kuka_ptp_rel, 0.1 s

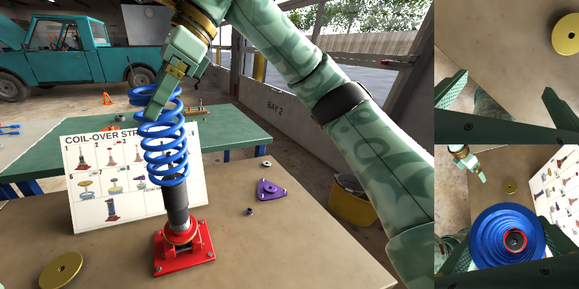R joints 120 38 -59 91 -105 114 -49, 538 -119 423, 15 56 -81, 97 -26 0, 86. L joints 119 53 -103 113 127 -101 112, 502 239 137, 0 0 -100, 35 -94 0, 110. Torso joints 177. Base. Head -33 30. Camera 220 -49 514, 73 -47 -50, -54 -84 0

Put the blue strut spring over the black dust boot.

R: PTP_REL {A1 -1.20, A2 0.45, A3 0.12, A4 1.17, A5 -0.08, A6 -0.98, A7 0.58}
R: GRIP(76.1)
